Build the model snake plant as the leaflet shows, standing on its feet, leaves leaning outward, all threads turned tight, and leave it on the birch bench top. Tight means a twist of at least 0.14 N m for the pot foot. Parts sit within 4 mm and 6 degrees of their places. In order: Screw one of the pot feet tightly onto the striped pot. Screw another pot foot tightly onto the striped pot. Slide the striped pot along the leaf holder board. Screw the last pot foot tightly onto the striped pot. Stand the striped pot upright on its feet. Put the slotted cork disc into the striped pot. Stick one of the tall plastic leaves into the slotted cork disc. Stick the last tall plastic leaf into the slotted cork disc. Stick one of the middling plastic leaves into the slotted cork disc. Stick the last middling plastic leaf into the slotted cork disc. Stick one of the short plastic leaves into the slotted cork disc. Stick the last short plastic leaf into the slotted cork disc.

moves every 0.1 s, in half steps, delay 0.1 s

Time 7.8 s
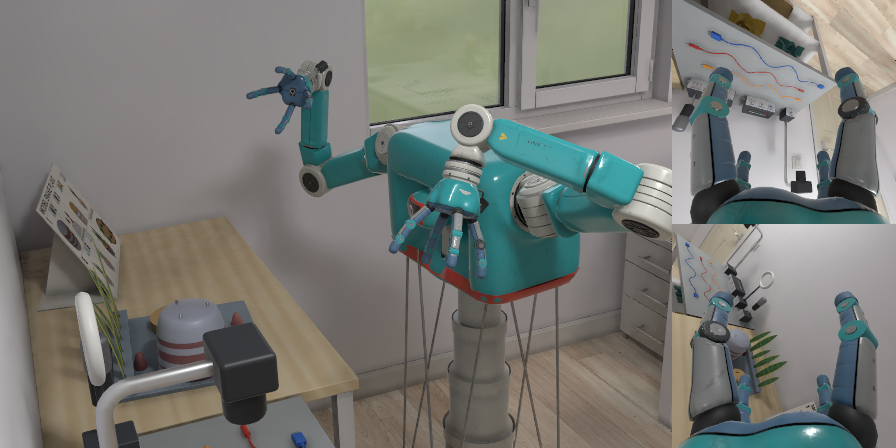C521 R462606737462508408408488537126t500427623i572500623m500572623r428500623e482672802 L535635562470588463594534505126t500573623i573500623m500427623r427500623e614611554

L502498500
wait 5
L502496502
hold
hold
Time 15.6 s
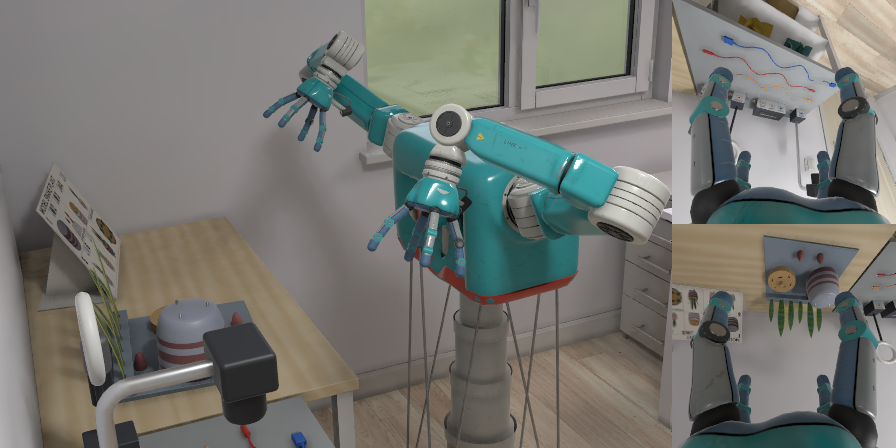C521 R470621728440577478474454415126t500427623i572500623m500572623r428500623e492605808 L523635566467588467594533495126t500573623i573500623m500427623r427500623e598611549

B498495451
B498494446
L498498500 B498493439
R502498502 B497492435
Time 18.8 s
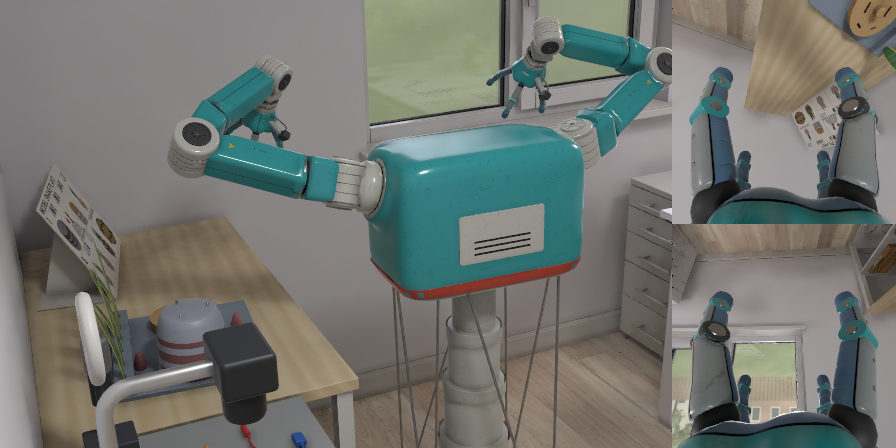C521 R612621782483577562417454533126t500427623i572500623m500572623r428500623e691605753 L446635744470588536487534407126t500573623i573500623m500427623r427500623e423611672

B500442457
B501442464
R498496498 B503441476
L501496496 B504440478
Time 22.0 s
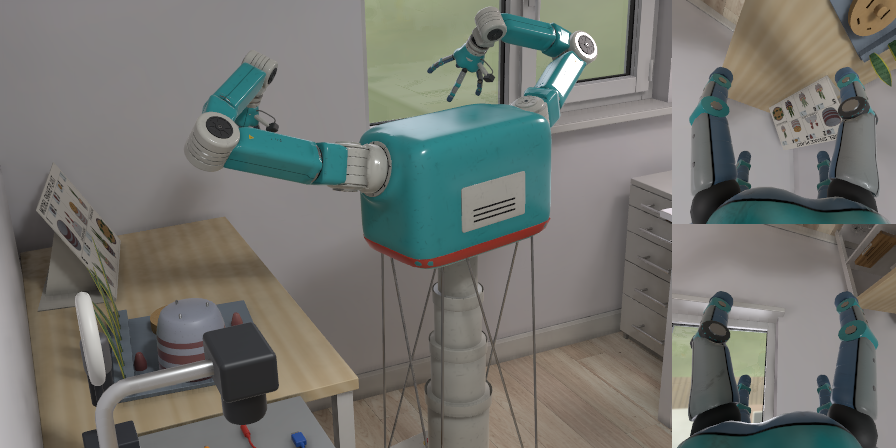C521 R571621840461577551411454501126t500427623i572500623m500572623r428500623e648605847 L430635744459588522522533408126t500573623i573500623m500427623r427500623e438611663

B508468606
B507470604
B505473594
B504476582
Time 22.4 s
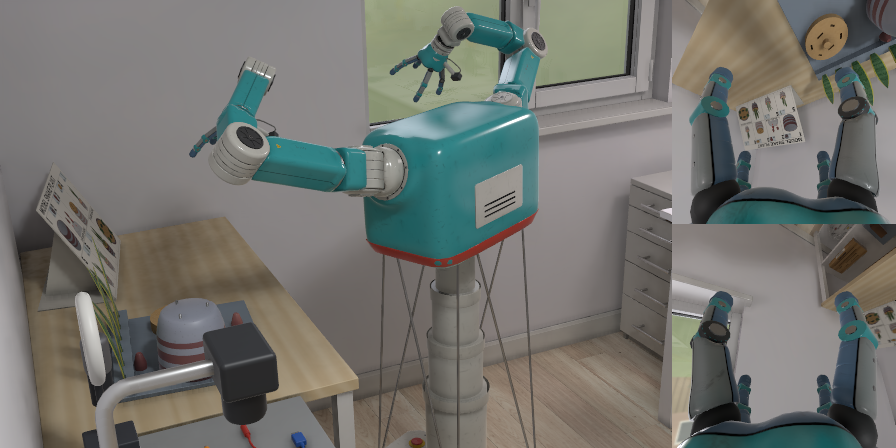C521 R544621843450577541413454480126t500427623i572500623m500572623r428500623e618605867 L430635717455588512543533416126t500573623i573500623m500427623r427500623e457611639

B504479568
L500498502 B503480558
B503482549
R502498498 L500498500 B502483535
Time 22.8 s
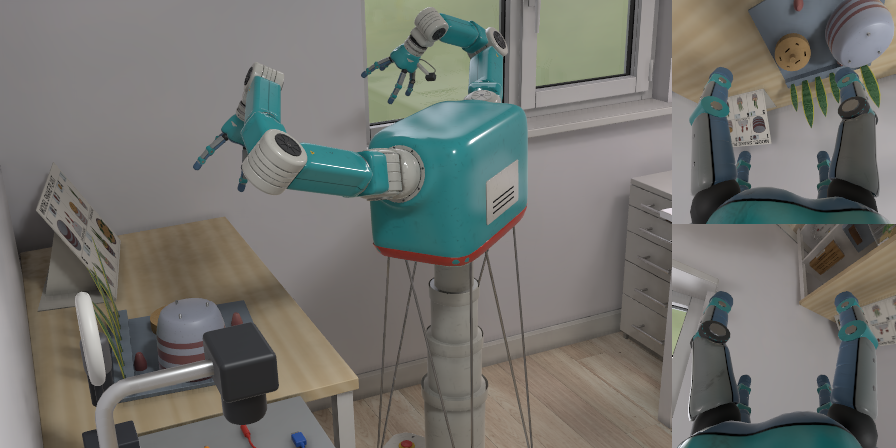C521 R526621841444577532418455466126t500427623i572500623m500572623r428500623e598605876 L435635697453588504556533424126t500573623i573500623m500427623r427500623e472611627

R502498500 B501484526
hold
R504496499 L502496500500502500500
hold
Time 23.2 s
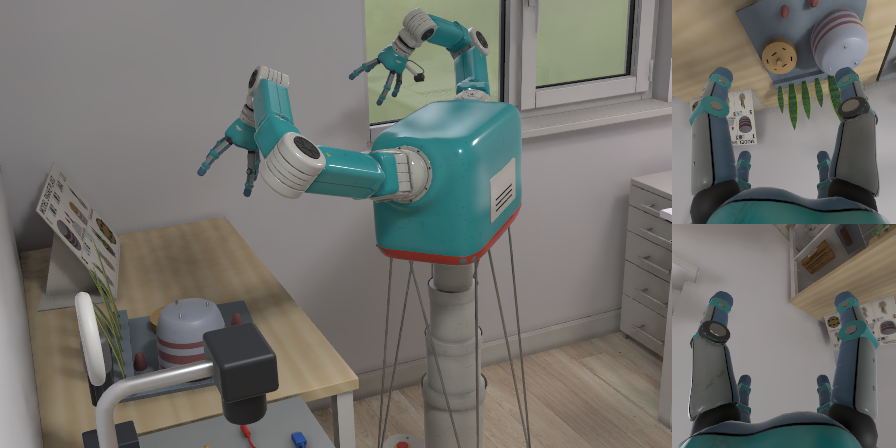C521 R520621840443577529420455462126t500427623i572500623m500572623r428500623e592605878 L436635692453588502560533427126t500573623i573500623m500427623r427500623e477611623

hold
hold
hold
R502498500
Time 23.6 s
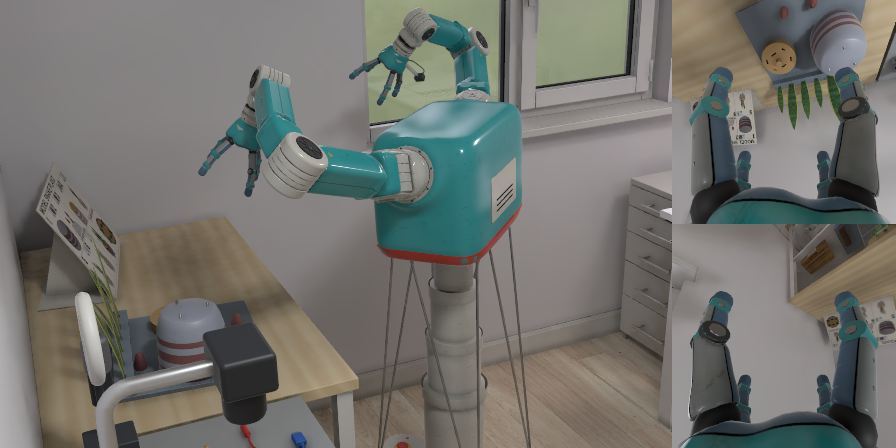C521 R521621839443577529420454461126t500427623i572500623m500572623r428500623e592605878 L437635692453588502560533427126t500573623i573500623m500427623r427500623e477611623

hold
hold
hold
L500518500509482495500t500492500i491500500m500509500r509500500 B500500500
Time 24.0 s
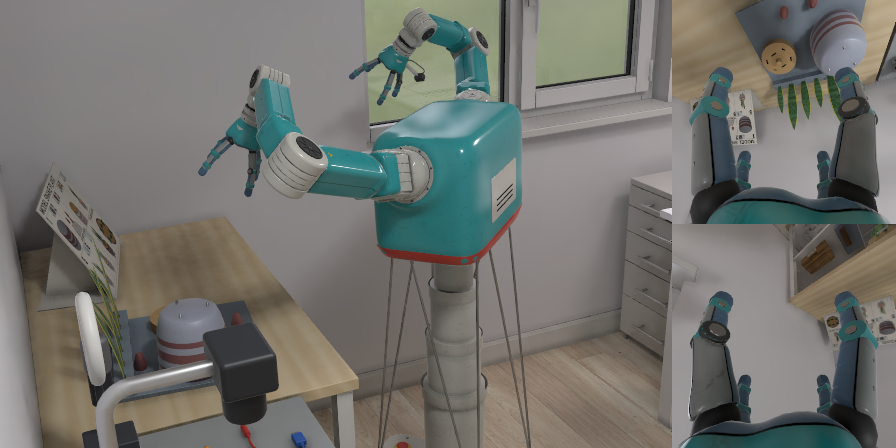C521 R521621839443577529420454461126t500427623i572500623m500572623r428500623e592605878 L437635691453588502560533427126t500573623i573500623m500427623r427500623e477611623

L498540500517462490500t500488500i488500500m500512500r512500500
L496558499524448487500t500489500i489500500m500511500r511500500
L496568499528438485500t500491499i490500499m500510499r510500499
L498578500530428484500t500494500i489500500m500511500r511500500
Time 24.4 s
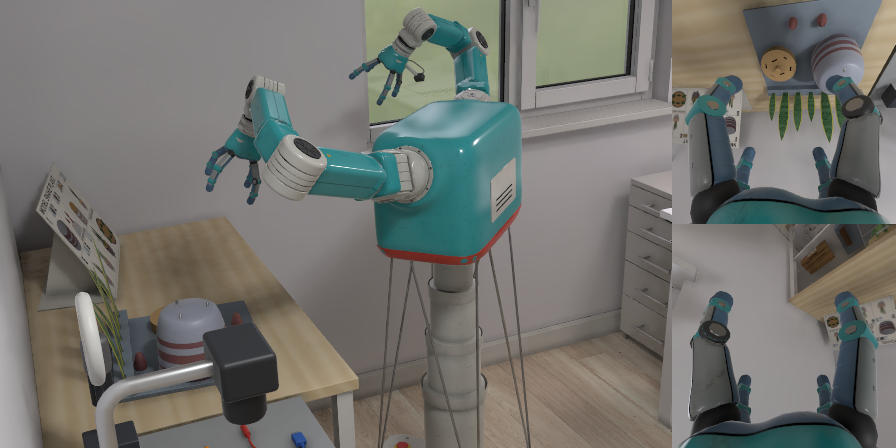C521 R521621839443577529420454461126t500427623i572500623m500572623r428500623e592605878 L436645692460592501581536454108t500561623i560500623m500440623r440500623e476613623

L496586499531420482500t500495500i489500500m500511500r511500500
L496590501529416480500t500495500i488500500m500512500r512500500
L496590501527416481500t500494500i488500500m500512500r512500500
L496590501523414481500t500492500i488500500m500512500r512500500
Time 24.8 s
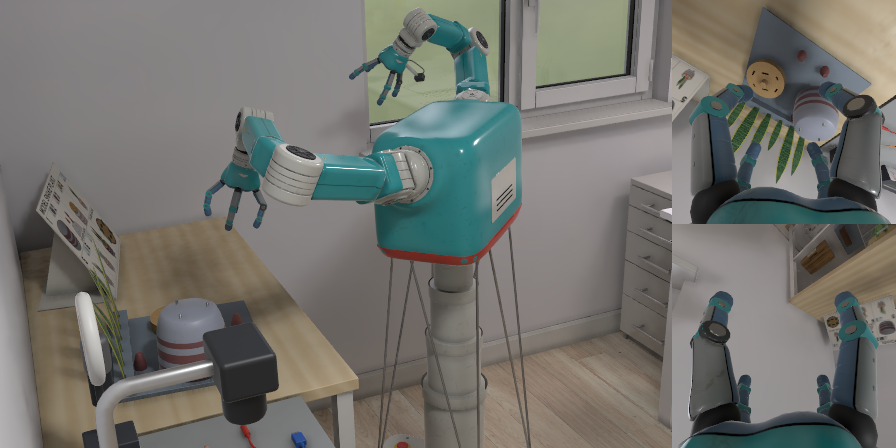C521 R521621839443577529420454461126t500427623i572500623m500572623r428500623e592605878 L436665692473596501595526516087t500553623i547500623m500453623r453500623e474617623

L494588499521412480500t500491500i488500500m500512500r512500500
L494586499516414482500t500491500i488500500m500512500r512500500
L496582499512418483500t500491500i488500500m500512500r512500500
L498574502508426485500t500488500i494500500m500506500r506500500
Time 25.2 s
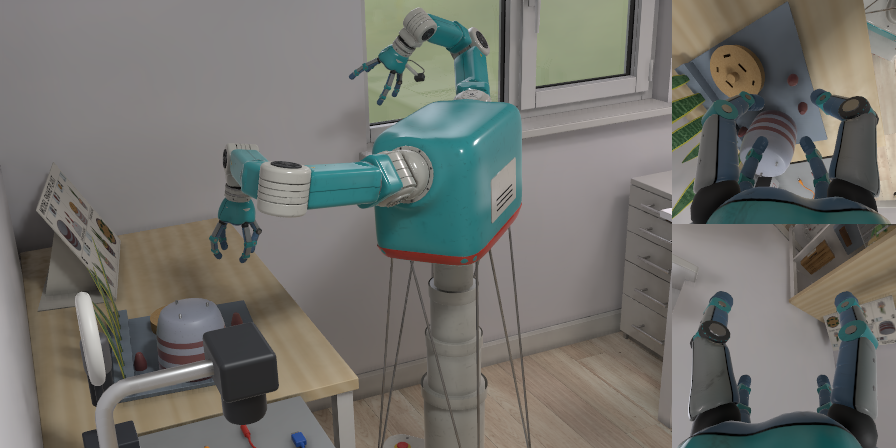C521 R521621839443577529420454461126t500427623i572500623m500572623r428500623e592605878 L435685692487599500567509574063t500543623i533500623m500467623r467500623e469625625

L498568502506432487500t500488500i494500500m500506500r506500500e480526514
L498562500504440488500t500488500e485524510
L496556499503448490500t500496499i491500498m500509498r509500498
L498554500501466492500t500486494i476500489m500524489r524500489
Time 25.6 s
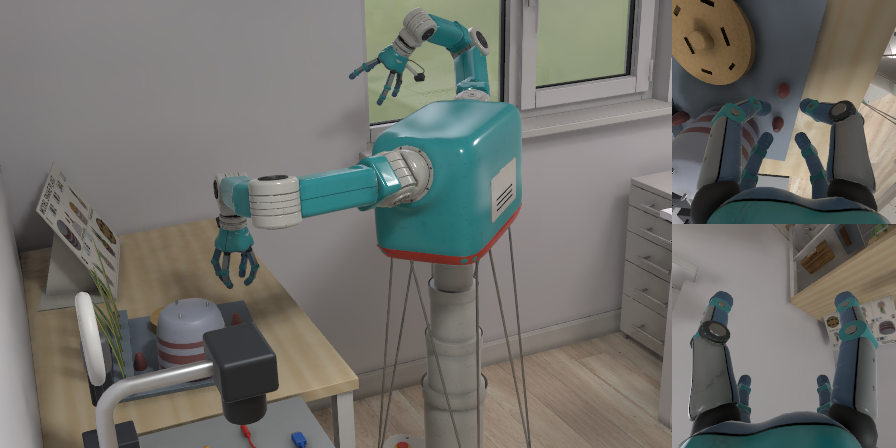C521 R521621839443577529420454461126t500427623i572500623m500572623r428500623e592606878 L434700692497600500524501597042t500529623i526500623m500474623r474500623e465632628

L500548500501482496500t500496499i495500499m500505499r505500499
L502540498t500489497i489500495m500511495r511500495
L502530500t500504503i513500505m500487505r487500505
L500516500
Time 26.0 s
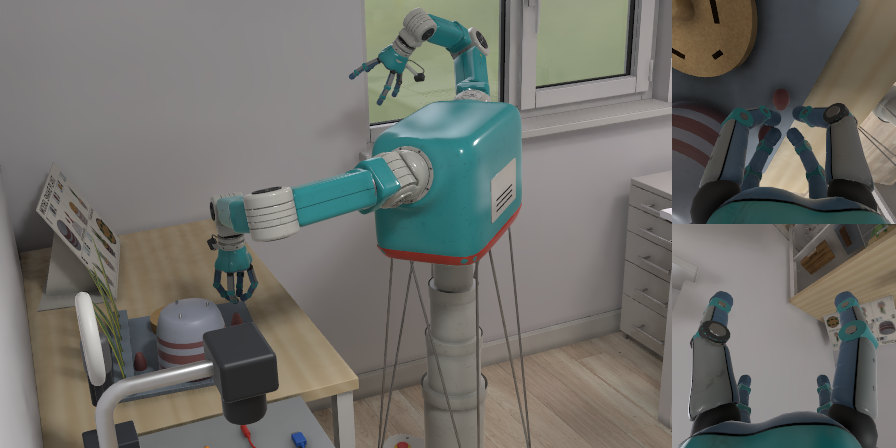C521 R521621839443577529420454461126t500427623i572500623m500572623r428500623e592605878 L434710692500600500512500599019t500519620i513500619m500487619r487500619e464637629

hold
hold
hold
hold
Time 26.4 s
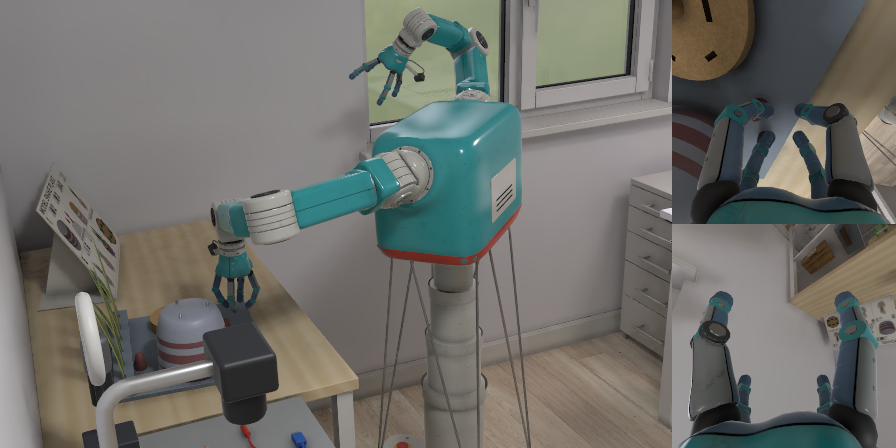C521 R521621839443577529420454461126t500427623i572500623m500572623r428500623e592605878 L434712692500600500512500599036t500525623i525500623m500475623r475500623e463637629

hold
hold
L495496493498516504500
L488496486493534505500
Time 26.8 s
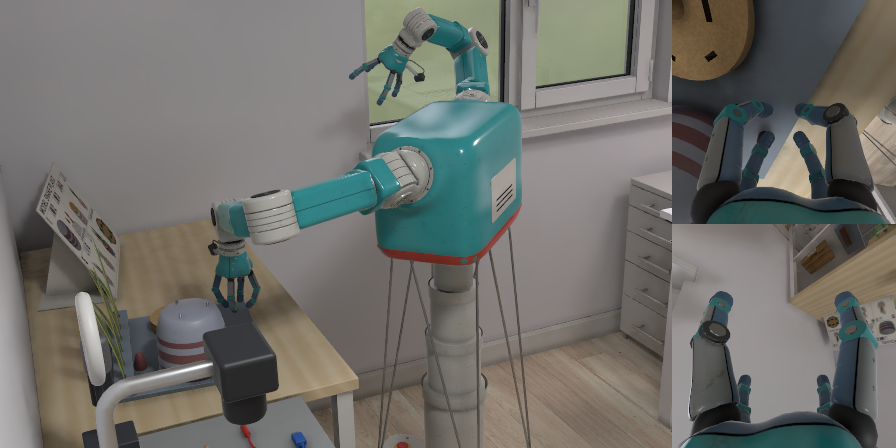C521 R521621839443577529420454461126t500427623i572500623m500572623r428500623e592605878 L434712692500600500514500599037t500525623i525500623m500475623r475500623e464637629

L484496480487546506500
L483496478485550506500
L482494480485552504500
L482494480485552504500
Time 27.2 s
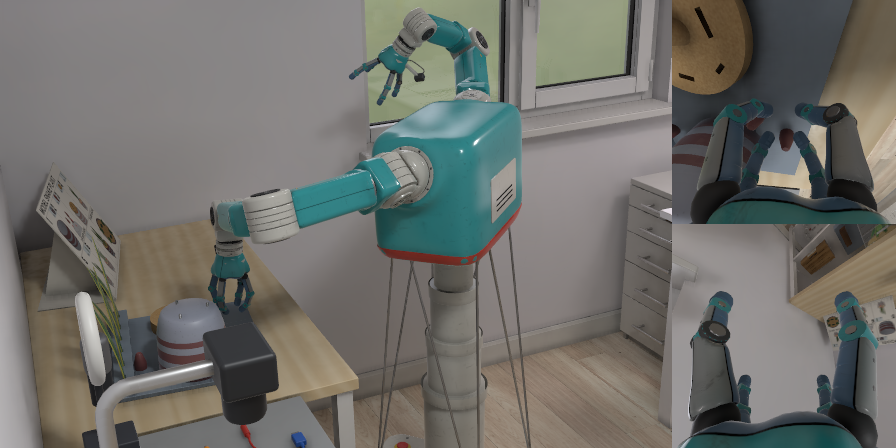C521 R521621839443577529420454461126t500427623i572500623m500572623r428500623e592605878 L430711687494599492547510588037t500525623i525500623m500475623r475500623e463636629

L484494482485546504500
L486496482486542502500
L488496484488536500500
L490496487490530501500
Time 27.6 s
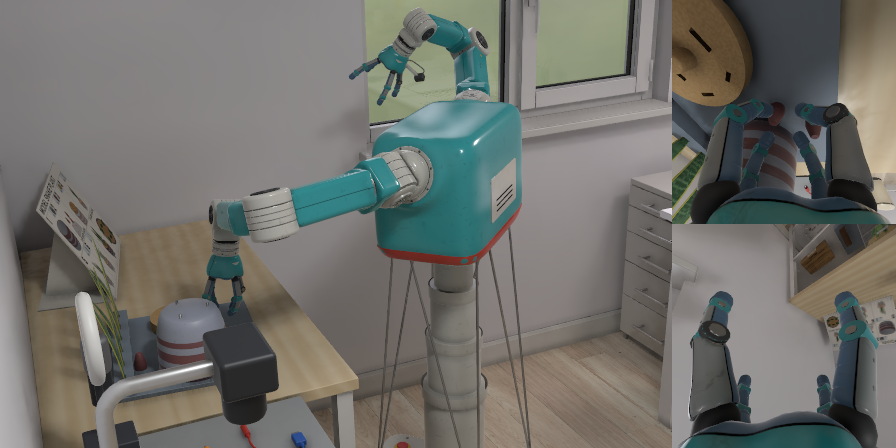C521 R521621839443577529420454461126t500427623i572500623m500572623r428500623e592605878 L427711683488598484573519565037t500525623i525500623m500475623r475500623e463636629

L491496489492524501500
L493496491492518499500
L497496496496510499500
hold
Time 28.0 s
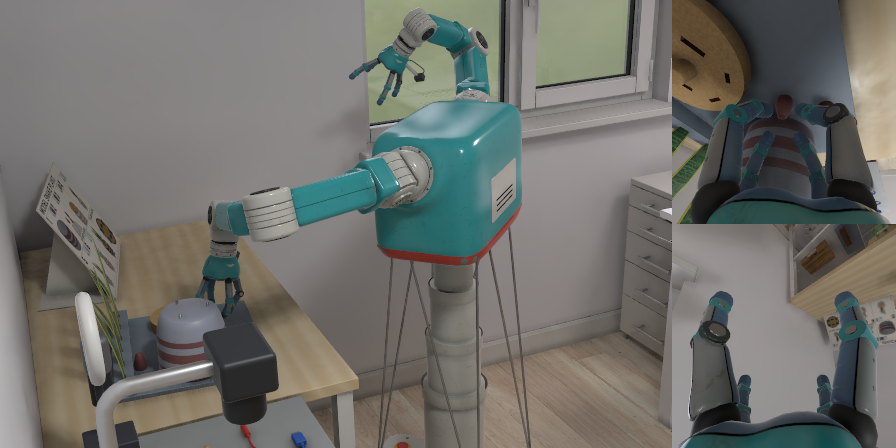C521 R521621839443577529420454461126t500427623i572500623m500572623r428500623e592605878 L425710681486597481583522551037t500525623i525500623m500475623r475500623e463636629

hold
L497520494
L494540487
L494544487
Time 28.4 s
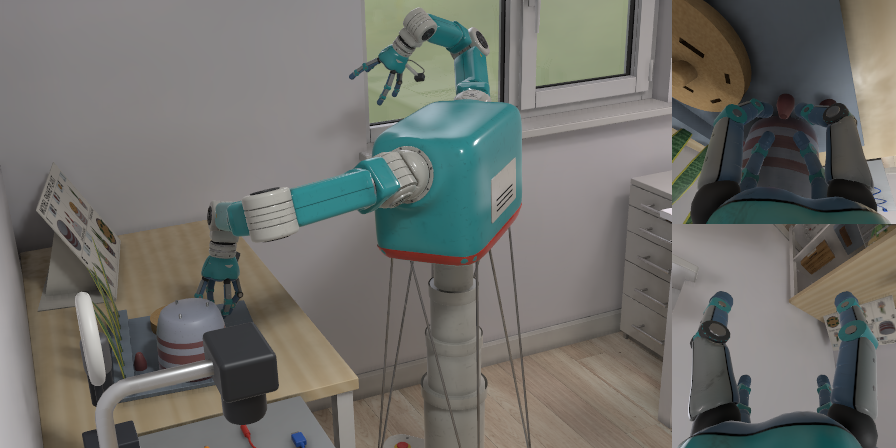C521 R521621839443577529420454461126t500427623i572500623m500572623r428500623e592605878 L424714680485597481583523551037t500525623i525500623m500475623r475500623e463638629

L495536491500500502500
L497528494
L497520494
L499510496
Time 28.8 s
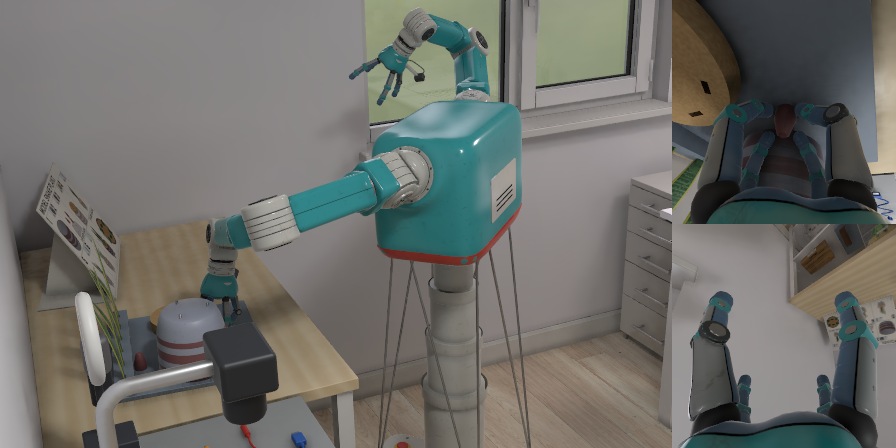C521 R521621839443577529420454461126t500427623i572500623m500572623r428500623e592605878 L423721678485597481583523551037t500525623i525500623m500475623r475500623e463641630

hold
hold
Lt500496500i496500500m500504500r504500500
Lt500495500i495500500m500505500r505500500
Lt500495500i495500500m500505500r505500500
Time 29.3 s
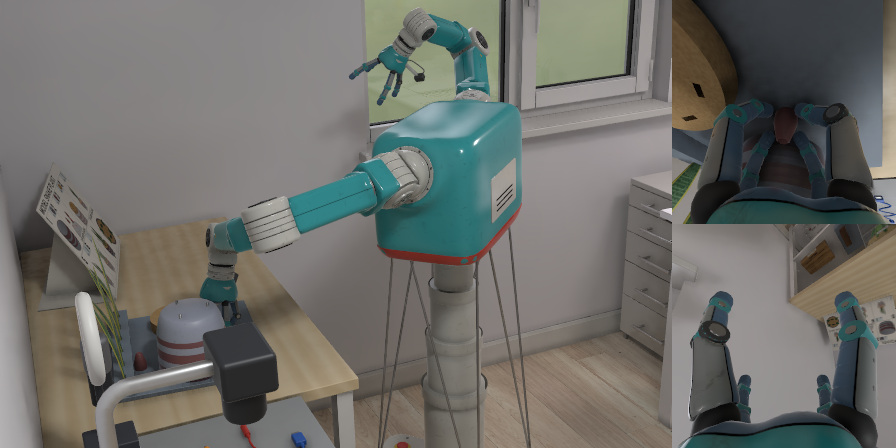C521 R521621839443577529420454461126t500427623i572500623m500572623r428500623e592605878 L422722678485597481583523551033t500523623i524500623m500476623r476500623e463641630

Lt500495500i495500500m500505500r505500500
Lt500495500i495500500m500505500r505500500
Lt500495500i495500500m500505500r505500500
Lt500500499i495500500m500501500r501500500
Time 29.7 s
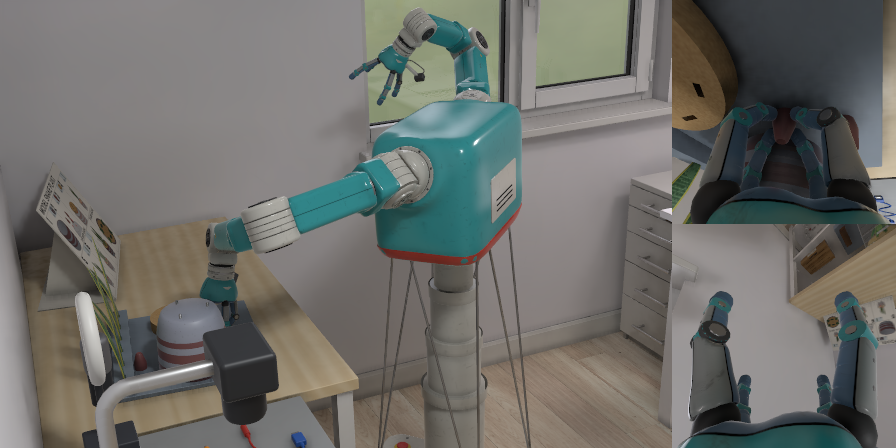C521 R521621839443577529420454461126t500427623i572500623m500572623r428500623e592605878 L422722678485597481583523551023t500518624i518500624m500482624r482500624e463641630

Lt500495497i493500496m500508496r507500496
Lt500490494i486500492m500515492r515500492
Lt500486493i481500489m500520489r521500489
Lr519500490
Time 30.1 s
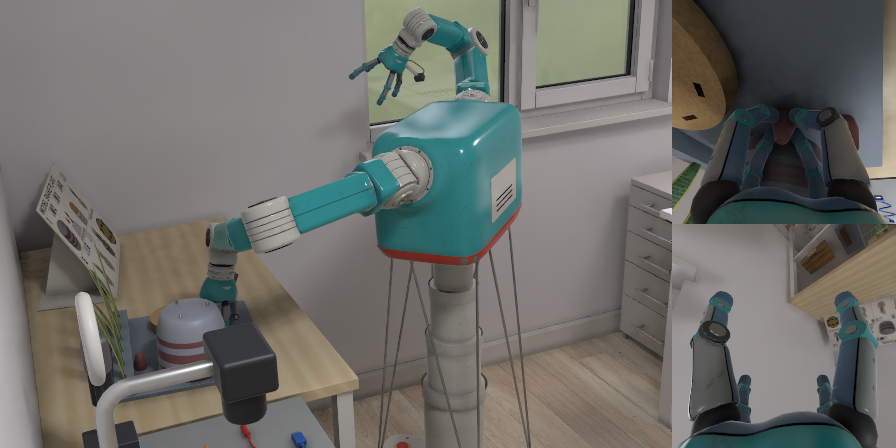C521 R521621839443577529420454461126t500427623i572500623m500572623r428500623e592605878 L422722678485597481583523551020t500517622i516500622m500483623r483500623e463641630

hold
hold
L505472505
L509444509e500470500
L511422509500496500500e507458493
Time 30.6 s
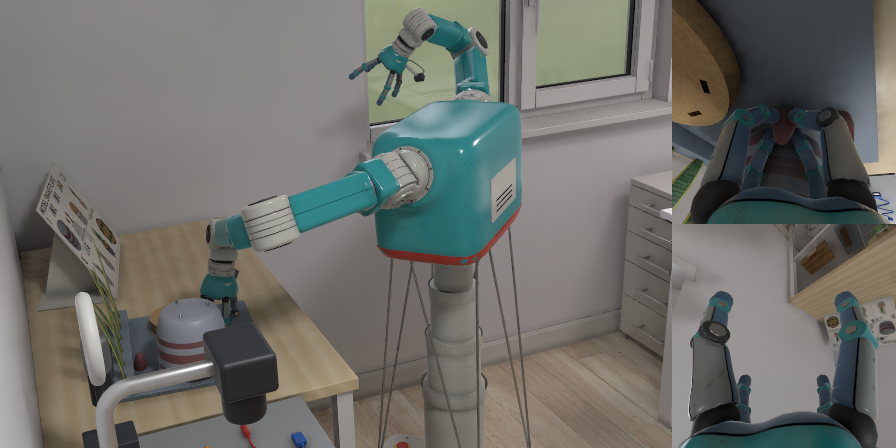C521 R521621839443577529420455461126t500427623i572500623m500572623r428500623e592605878 L423717679485597481583523551020t500516622i516500622m500483623r483500623e463638629

L509408505502492500500e511454491
L506396497502486500500
L504386488504482499500
L502382484504480499500
